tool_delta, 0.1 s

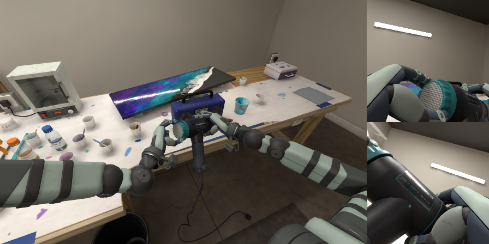R 64 408 449, -76 59 26, -30 -68 67, 59, tips 12 5 104, 19 83 106, 3 72 105, -12 68 104. L -16 360 370, 72 36 60, 43 45 -78, 49, tips 13 -11 104, 19 -74 107, 5 -73 105, -9 -36 47. Base. Head -24 40. Camera 1466, 0 65 76, 100 0 0

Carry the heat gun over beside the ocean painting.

R503500500501500500485t506551482i498475502m501487498r501492499 L500499502501500520485t501475494i500505500m500520495r500500500 B500500500 E501500
